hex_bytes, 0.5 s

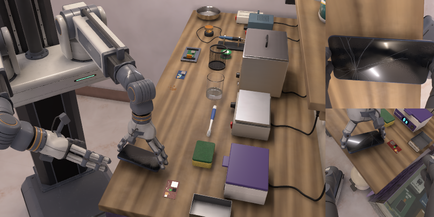R -203 669 669, 70 64 33, 59 -24 -77, 126, tips 0 -75 146, 12 74 147, -12 74 147. L -77 811 794, -3 99 -10, -91 1 42, 126, tips 0 83 140, 12 -79 144, -12 -79 143. Camera 852, -1 61 79, 100 1 0

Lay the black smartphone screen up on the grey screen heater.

8007FF7FF8008008000008008008008008008008008008005683734D989D7D02920008008008008008008008007F27F9
